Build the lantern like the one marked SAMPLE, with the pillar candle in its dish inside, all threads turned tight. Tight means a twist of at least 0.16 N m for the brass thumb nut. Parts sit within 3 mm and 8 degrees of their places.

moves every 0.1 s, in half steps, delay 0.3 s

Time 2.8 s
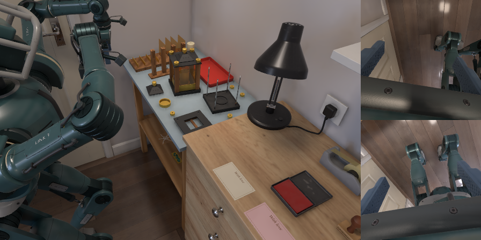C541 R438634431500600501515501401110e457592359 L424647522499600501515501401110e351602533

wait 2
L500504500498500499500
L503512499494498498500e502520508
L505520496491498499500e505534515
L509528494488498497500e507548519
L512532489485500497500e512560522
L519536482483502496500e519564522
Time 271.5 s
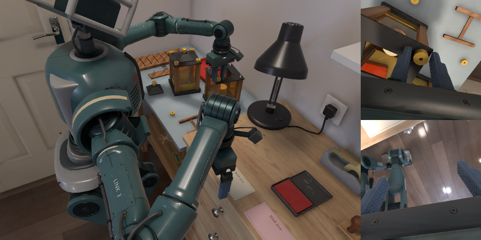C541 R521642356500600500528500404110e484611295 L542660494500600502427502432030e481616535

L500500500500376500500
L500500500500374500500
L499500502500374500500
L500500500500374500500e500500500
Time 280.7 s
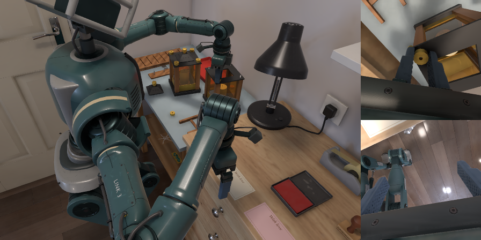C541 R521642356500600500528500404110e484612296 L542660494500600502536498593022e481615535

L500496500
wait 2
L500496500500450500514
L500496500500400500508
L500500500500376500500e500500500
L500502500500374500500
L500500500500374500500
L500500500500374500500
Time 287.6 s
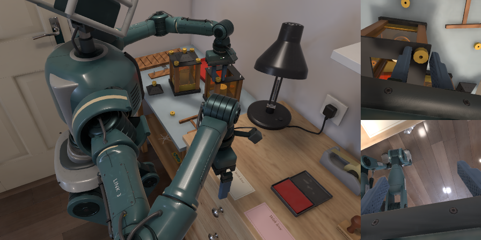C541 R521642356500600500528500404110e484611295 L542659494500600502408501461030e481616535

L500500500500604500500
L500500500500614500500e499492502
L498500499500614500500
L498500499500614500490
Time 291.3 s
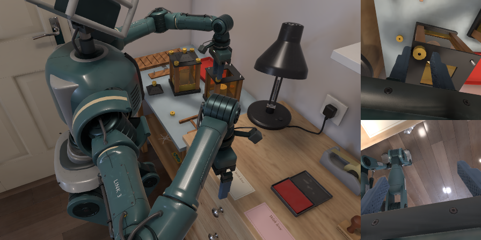C541 R521642356500600500528500404110e484612296 L539653494500600502467498595029e479612537

L427570491499432502500e457528529
L427572491499432502500
L426574492500432500500
L426574492500434500500
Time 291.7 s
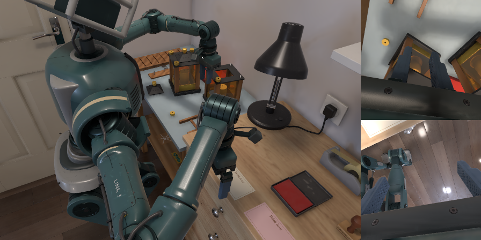C541 R521642356500600500528500404110e484612296 L525663492501600502430499571029e470618544

L429572492500434500500
L429572492501432503500
L433566492499436502500
L438560493500444500500
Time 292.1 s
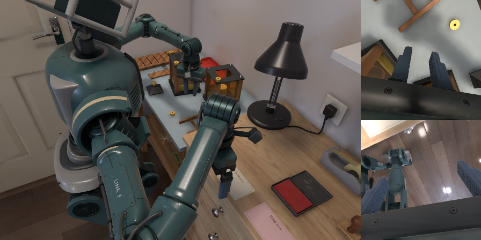C541 R521642356500600500528500404110e484612296 L509678490501600502405500531029e461625548

L456544495500460500500
L473526497500474500500
L488512500500486500500
L496504499
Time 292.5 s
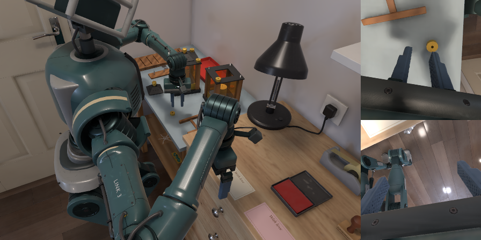C541 R521642356500600500528500404110e484612296 L496692488500600502401500489029e454631550

hold
hold
L500508500
L497516501
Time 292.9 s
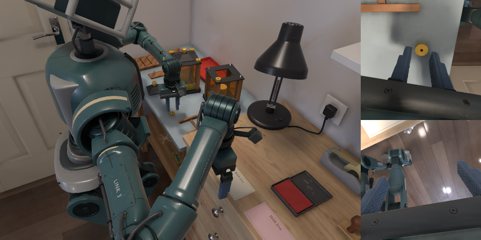C541 R521642356500600500528500404110e484612296 L494694488500600502402501480029e453632550

L497526501
L499530502502500501500
L499528502
L500520500
L500512500
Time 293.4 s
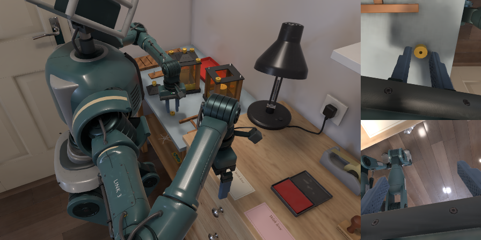C541 R521642356500600500528500404110e484612296 L493697488500600502402501480029e453633550

hold
hold
L500500500500500500487
hold
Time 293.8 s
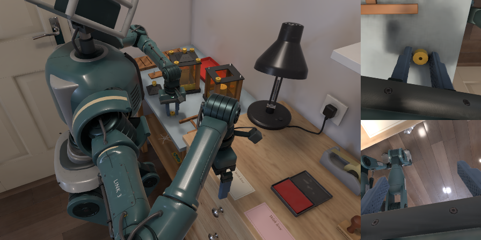C541 R521642356500600500528500404110e484612296 L493702488500600502402500481029e453635549

hold
hold
hold
L500500500500500500494
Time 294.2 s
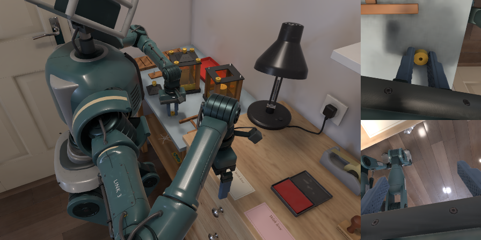C541 R521642356500600500528500404110e484612296 L493702488500600502402500481020e453635549

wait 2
L500484500
L503468502500496500500
L522448514500480500500e505468508
L541434529500460500500e505464508
L556424539500444500500
L563422543500436500500
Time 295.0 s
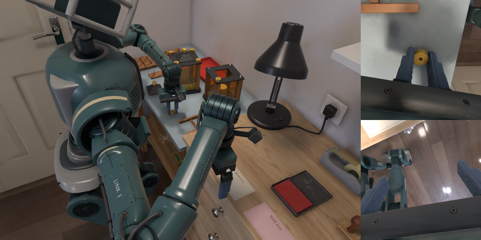C541 R521642356500600500528500404110e484612296 L494698488500600502402500478020e453632550

L566420545501432498500
L568420547501432498500
L568420547500432500500
L568420547500432500500
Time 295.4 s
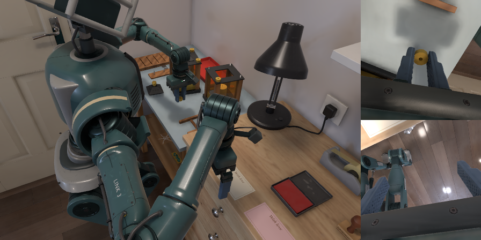C541 R521642356500600500528500404110e484612295 L505682497499600502419501441020e455626551

L568422547501432498500
L568424547501432498500
L569436548500428500500e537466484
L569450548500428500500
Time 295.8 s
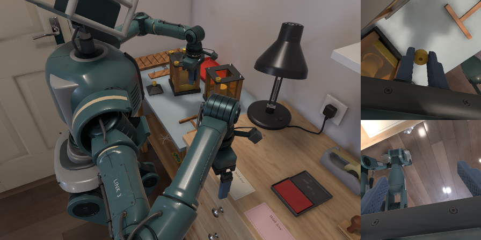C541 R521642356500600500528500404110e484612295 L520665507499600502458502409020e461620549

L556470539501444498500
L537486527501464498500
L517498514501482498500
L507500504
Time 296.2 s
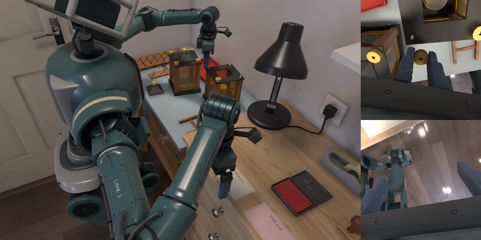C541 R521642356500600500528500404110e484612296 L534652517499600502508502400020e468615545

hold
hold
L498502499
L497506498
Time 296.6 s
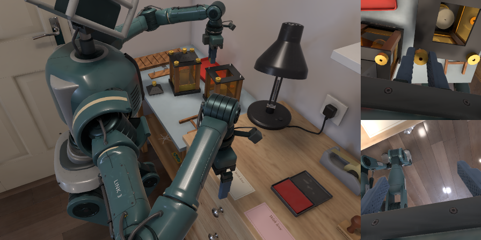C541 R521642356500600500528500404110e484612296 L537651519500600502519502402020e469614544

L496510499
L496512499
L494512498
L494510498
L494510498
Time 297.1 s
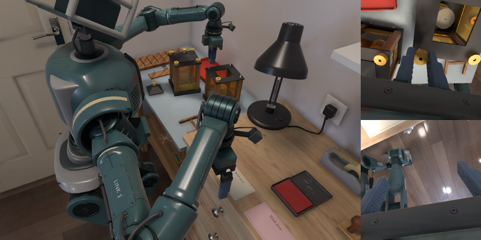C541 R521642356500600500528500404110e484612296 L537652519500600502519502402020e469615545

L496510499499500502500
L496510499
L497510501
L500510500
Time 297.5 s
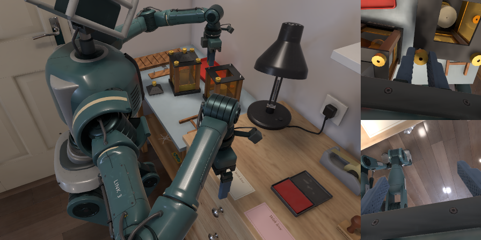C541 R521642356500600500528500404110e484612296 L535655519500600502519502402020e468616545

L500508500
L500508500
L500510500
L500512500
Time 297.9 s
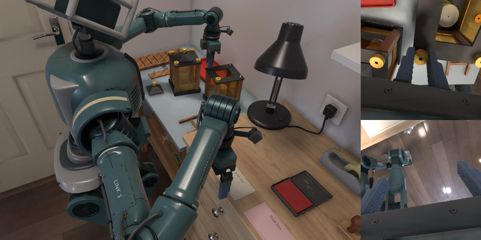C541 R521642356500600500528500404110e484612296 L535657519499600502519502402020e467617546

L500510500
L500508500
L500500500
hold
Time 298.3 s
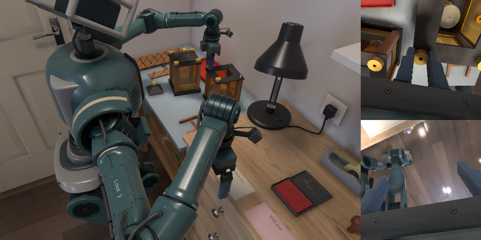C541 R521642356500600500528500404110e484612296 L535659519499600502519502402021e467618546

hold
hold
hold
hold
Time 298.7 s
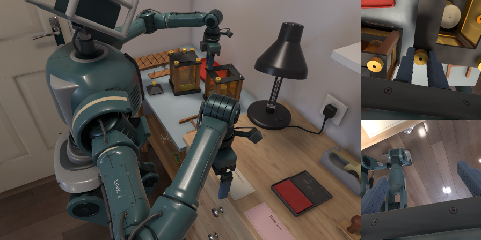C541 R521642356500600500528500404110e484612296 L535659519499600502519502402020e467618546

L501502498501548498490
L499504497501596498506
L499504497499620497500
L498504499500622500500e496498502
L498504499500622500500
L500504500502622501500
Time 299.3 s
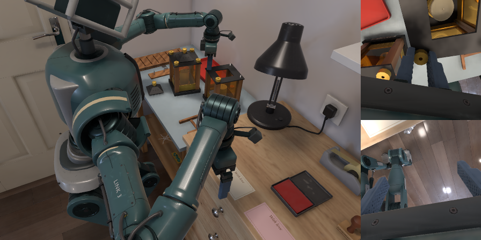C541 R521642356500600500528500404110e484612296 L535659519500600502466502406021e467618546

L500504500502622501500e500498500
L500504500500622500500
L500504500500622500500
L500504500500622500500e503494499
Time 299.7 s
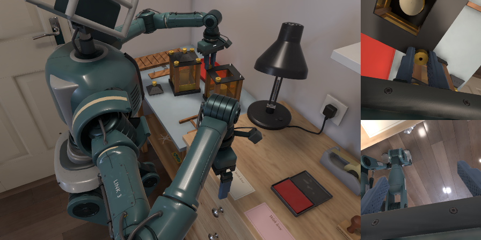C541 R521642356500600500528500404110e484612296 L535659519500600502406501466021e467618546

L500504500502622501500
L500504500500624500500
L503504499500622500500
L503504499500622500500e500498500
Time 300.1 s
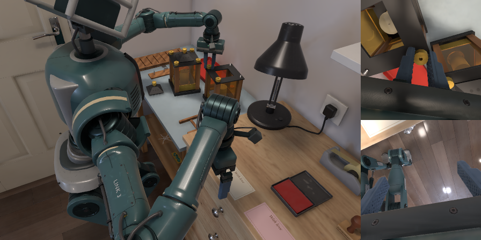C541 R521642356500600500528500404110e484612296 L535659519500600502413499550021e466617546

L503504499500622500500
L503502499500614500500
L503502499500574500500
hold
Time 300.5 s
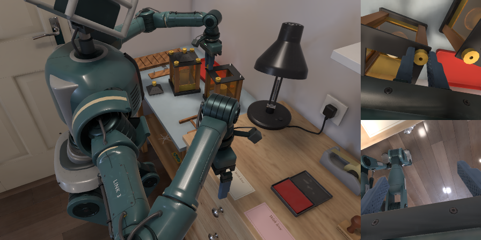C541 R521642356500600500528500404110e484612296 L534659519500600502483498598021e466617546

hold
hold
L500500500500500500500
hold
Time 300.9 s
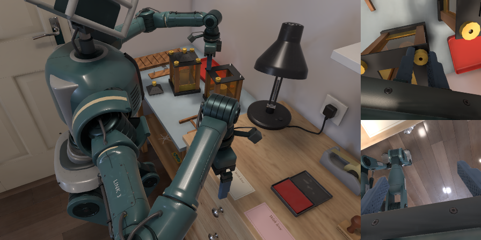C541 R521642356500600500528500404110e484612296 L534659519500600502515498599021e466617546

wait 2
L501502498500450500515
L501502498500400500509
L501502498500378500500
L500502500500376500500
L500500500501376498500e496498502
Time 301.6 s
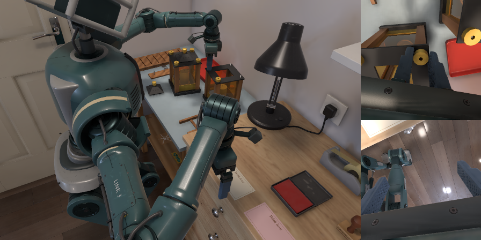C541 R521642356500600500528500404110e484612296 L535659519500600502481498598030e466617546

L500500500501374498500
L500500500500374500500
L500500500499374502500
L502500501500376500500
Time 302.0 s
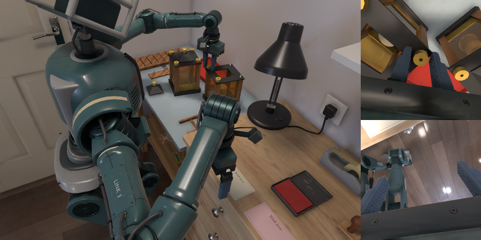C541 R521642356500600500528500404110e484612296 L535660519500600502412499547030e466618546

L500500500500374500500e500500500
L500500500500374500500
L500500500500374500500
L500502500500376500500
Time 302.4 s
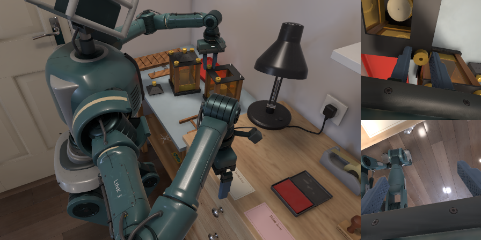C541 R521642356500600500528500404110e484612296 L535660519500600502408501460030e467619546

L500500500500376500500e500500500
L500500500500374500500
L500500500498374499500
L500500500498376499500
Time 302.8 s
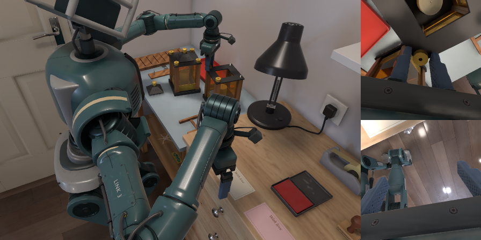C541 R521642356500600500528500404110e484612296 L535660519500600502474502403030e467619546

L499500502500376500500
L500500500500374500500e500500500
L500500500500374500500
L500500500500376500500
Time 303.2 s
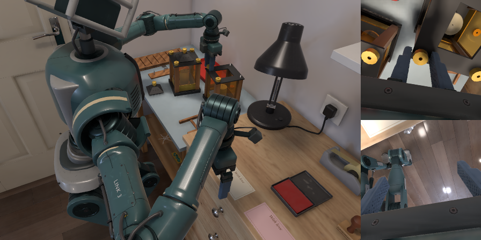C541 R521642356500600500528500404110e484612296 L535660519500600502559502419030e467621546

L500500500500374500500
L500500500500374500500
L500500500500392500484e500500500
L500502500500474500500
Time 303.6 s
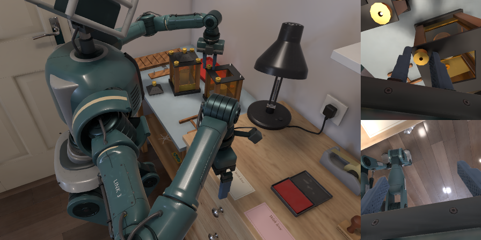C541 R521642356500600500528500404110e484612296 L535660519500600502600500497030e467621545

L500500500500566500491
L500500500500614500500
L500500500500624500500
L500500500500626500495e495490504
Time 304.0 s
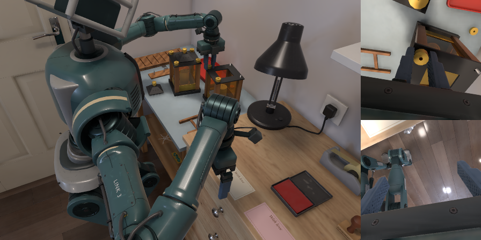C541 R521642356500600500528500404110e484612296 L535660519500600502598500518022e467621545

L500500500500626500500
L500500500500626500500
L500500500500626500500
L500500500500626500500
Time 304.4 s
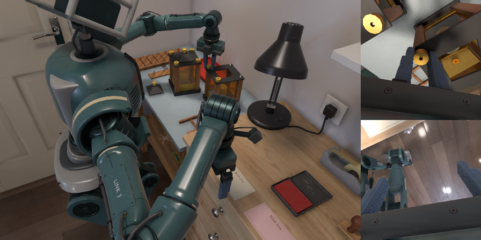C541 R521642356500600500528500404110e484612296 L535660519500600502576501435022e467620546

L500500500500626500500e499492502
L501500498500624500500
L501500498500626500500
L501500498500626500500
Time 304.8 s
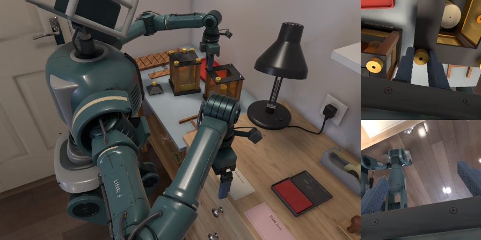C541 R521642356500600500528500404110e484612296 L535660519500600502496502400022e466620546

L501500498500626500500e503492499
L501500498500626500500
L501498498500626500500
L499498497500626500500
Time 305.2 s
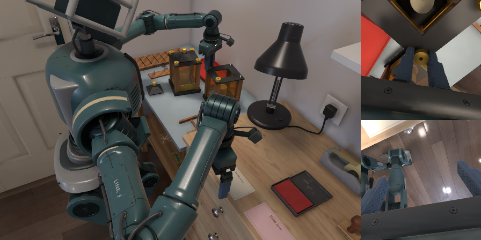C541 R521642356500600500528500404110e484612296 L535660519500600502420501440022e467619546

L499498497500626500500
L499498497500626500500e496492502
L499498497500626500500
L499498497500626500500
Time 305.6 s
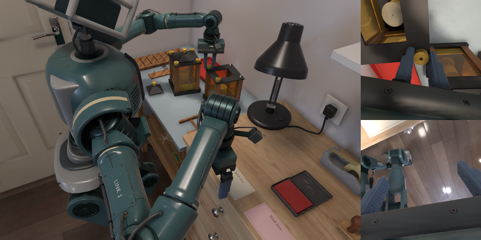C541 R521642356500600500528500404110e484612296 L535660519500600502403499526022e467619546

L499498497500626500500
L499498497500626500500e496494502
L499498497500618500500
L498498499500576500500
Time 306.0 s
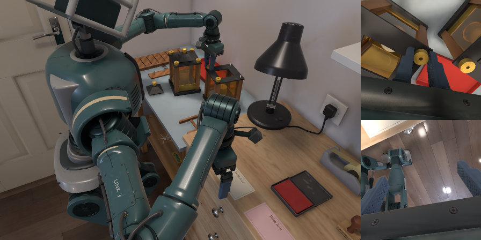C541 R521642356500600500528500404110e484612296 L535660519500600502460498592022e466618546

hold
hold
L498498499500500500500
L498498499500492500514
